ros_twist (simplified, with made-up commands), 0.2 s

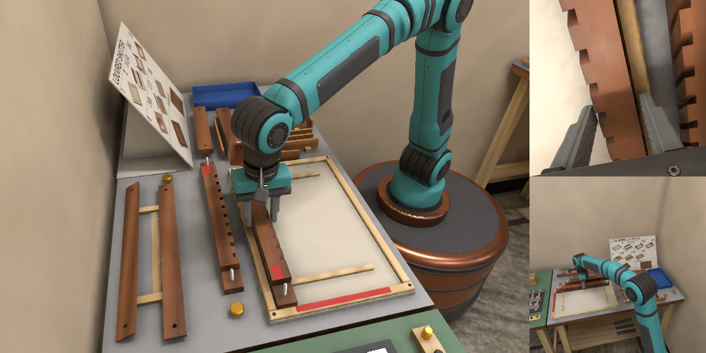R 702 401 45, -1 0 -100, 100 8 -1, 44. Camera 793 966 607, -13 -77 -62, -99 16 2

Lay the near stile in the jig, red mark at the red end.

twist: {linear: {x: 0.044, y: -0.027, z: 0.132}, angular: {x: 0.00, y: 0.00, z: 0.00}}
gripper: {position: 0.044}
